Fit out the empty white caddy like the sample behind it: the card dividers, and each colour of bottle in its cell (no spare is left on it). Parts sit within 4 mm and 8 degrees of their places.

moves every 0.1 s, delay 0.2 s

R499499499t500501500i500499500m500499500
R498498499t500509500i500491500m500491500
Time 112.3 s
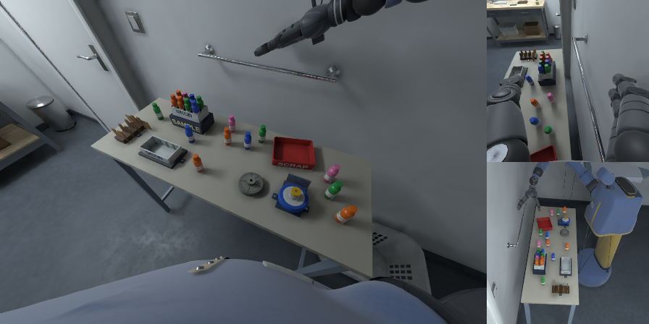C552 R525551416425551543553507585152t500408677i515590678m485590678e659481297 E507552

R498497499t500512500i500488500m500488500e505508501
Rt500511500i500489500m500489500e506510501
R499498499t500509499i500490499m500490499
Rt500507500i500489500m500489500
Rt500506500i500489500m500489500
Rt500506500i500489500m500489500
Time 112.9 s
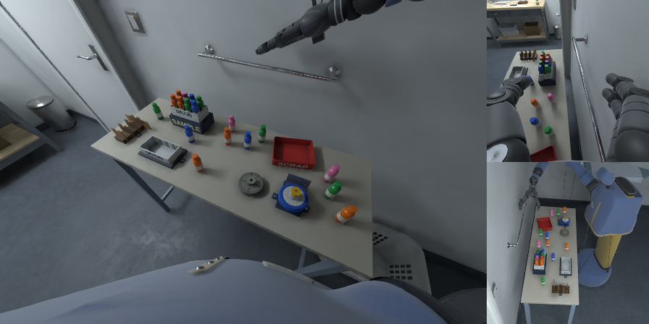C552 R525550416425551543553507585132t500422677i515576679m485576679e660483297 E507552

Rt500507500i500489500m500489500
R499499498t500507500i500489500m500489500
R498498498t500508500i500489500m500489500
Rt500508500i500489500m500489500
R498498498t500509500i500488500m500488500
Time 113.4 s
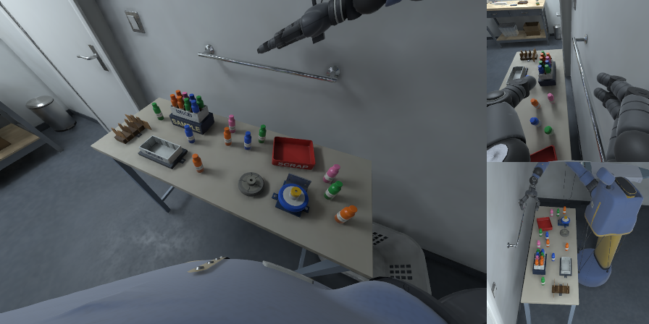C552 R525550416425551543553507585105t500432677i515560678m485560678e660483297 E507552

Rt500509500i500488500m500488500
Rt500509500i500488500m500488500
Rt500509500i500488500m500488500
Rt500510500i500488500m500488500 B500501500
Rt500511500i500487500m500487500 B498504499
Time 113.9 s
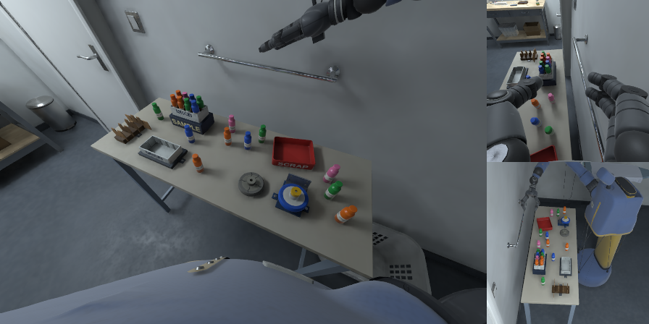C552 R525550416425551543553507585076t500444677i515543678m485543678e660483297 E507552

Rt500512500i500487500m500487500 B496510498
Rt500512500i500487500m500487500 B494515496
Rt500513500i500487500m500487500 B491520495
Rt500513500i500493500m500493500 B489526494
Rt500513499i500494499m500494499 B487531492
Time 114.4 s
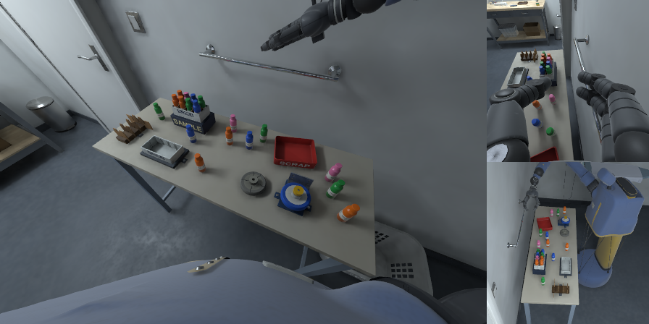C552 R524550416425551543553507585042t500460677i515525679m485525679e659483297 E507552

Rt500513499i500496499m500496499 B485535491
Ri500499500m500499500 B484540491
Rt500505498i500494498m500494498 B482544489
Rt500501500i500499500m500499500 B480548488
Rt500503501i500499500m500499500 B479552488
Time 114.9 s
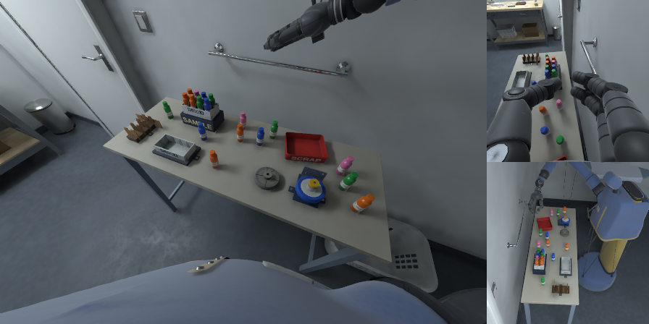C552 R524550416425551543553507585014t500479676i515515678m485515678e659483297 E507552

Rt500502501 B477556487
Rt500504501 B476559486
Rt500506497i500495498m500495498 B475561485
Rt500501500i500500501m500500501 B474563484
Ri500501500m500501500 B474565484
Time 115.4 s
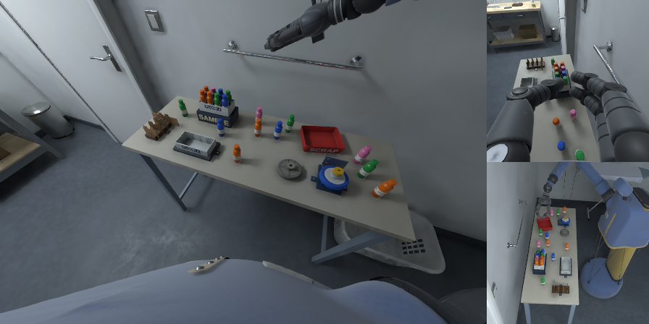C552 R524550416425551543553507585009t500483677i515514678m485514678e660483297 E507552

B473566484
R498499500t500499501i500501500m500501500 B473567484
B473567484
B472567484
B472567484
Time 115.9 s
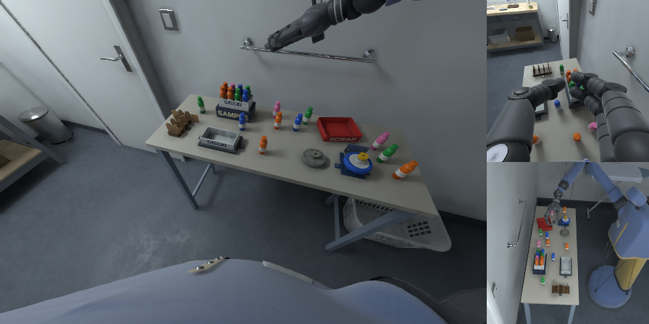C552 R524550416425551543553507585007t500484676i515514678m485514678e660483297 E507552

B473567484
B474565484
B474563485
B475561485
B477558486
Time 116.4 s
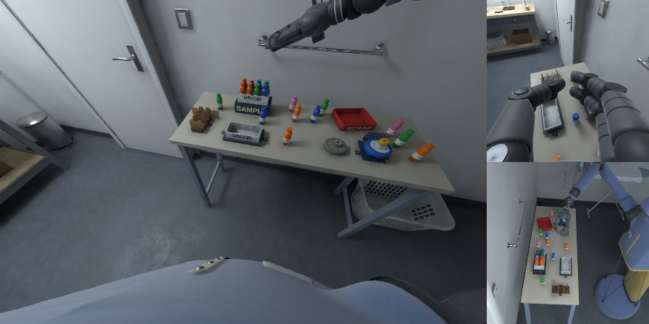C552 R525550416425551543553507585008t500484677i515514678m485514678e660483297 E507552

B478555487
B478552487
B480549488
B482544490
B483540490
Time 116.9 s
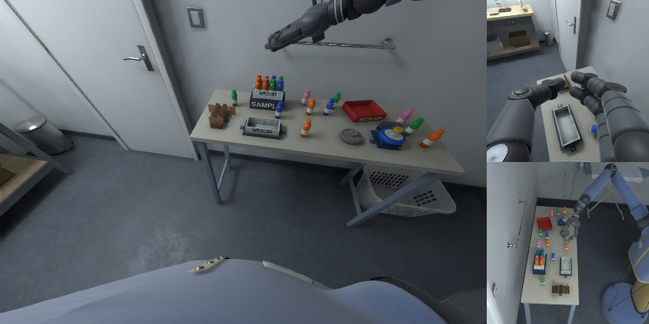C552 R525550416425551543553507585008t500484677i515514678m485514678e660483297 E507552

B485536491
B488531493
B490525494
B491520495
B493515496
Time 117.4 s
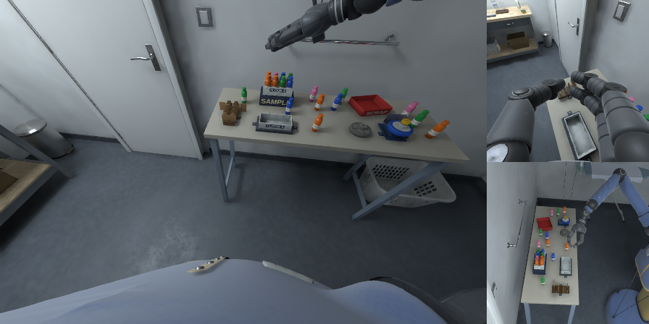C552 R525550416425551543553507585007t500484677i515514678m485514678e661483297 E507552

B496510498
hold
hold
hold
hold
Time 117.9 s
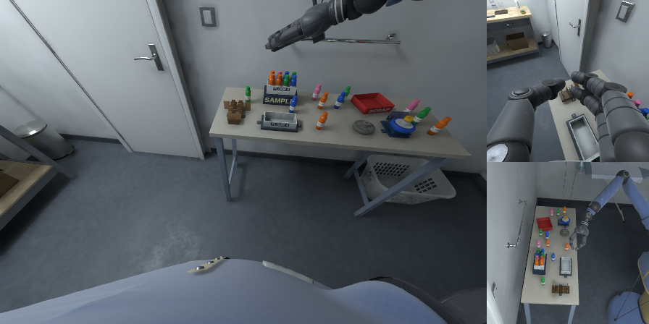C552 R525550416425551543553507585007t500484677i515514678m485514678e661483297 E507552

hold
hold
hold
hold
E499499
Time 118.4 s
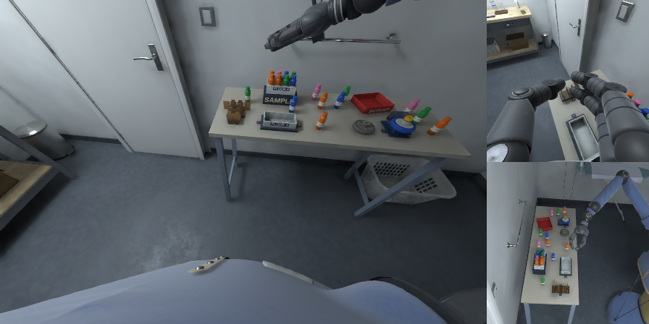C552 R524550416425551543553507585007t500484677i515514678m485514678e660483297 E507552

E486485
E459458
E429428
E411411
E415415
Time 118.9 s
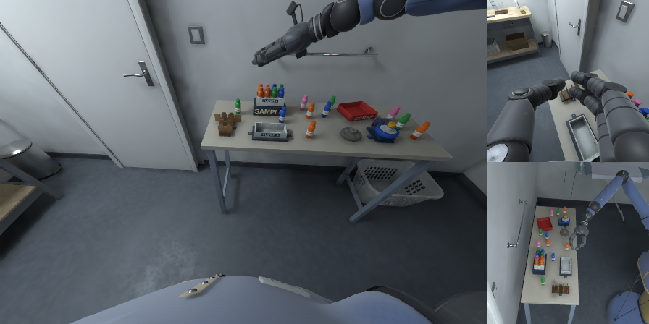C547 R507551416421551535545507589007t500484677i515514678m485514678e653484311 E501547

E441440
hold
hold
hold
hold
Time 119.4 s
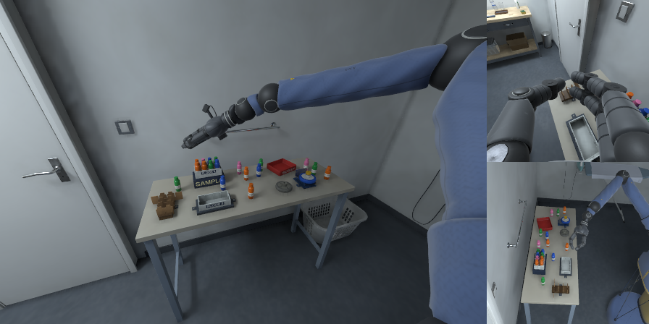C527 R444558405414551506512507599007t500484677i515514678m485514678e618491356 E481526

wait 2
R496502499492506499500
R493505500483512499500
R489510502474518498500
R486513503467524497500e482501511
R484514503464528497500e479500512
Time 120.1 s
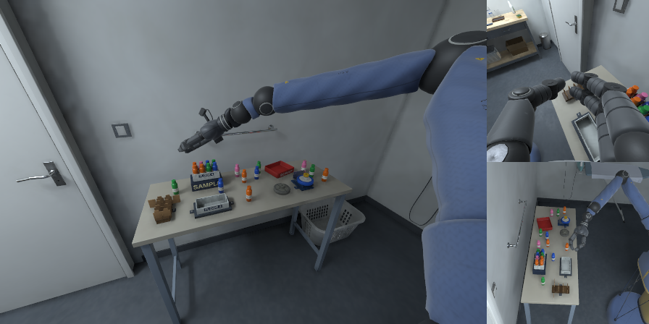C526 R442559405415552507520519596007t500484677i515514678m485514678e615491358 E481526

R485513503463529498500e480504513
R486514503463530499500e481506513
R486514504464530499500e480508514
R485514504464531499500e479509514
R485514503465531499500e479510514
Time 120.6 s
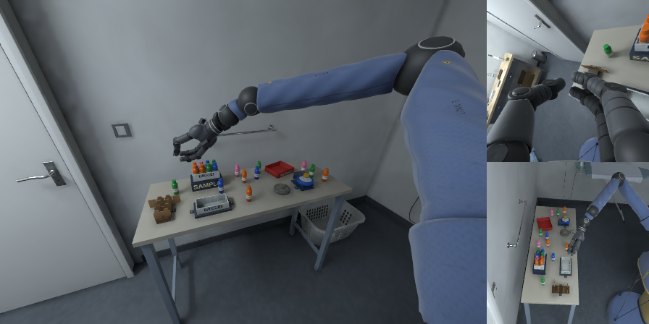C526 R435568408422561510559568543007t500484677i515514678m485514678e604492364 E481526

R485514503466532499500e479511514
R486514503466533500500e479511514
R485514503466533500500
R485513504467534500500
R486515503468535500500
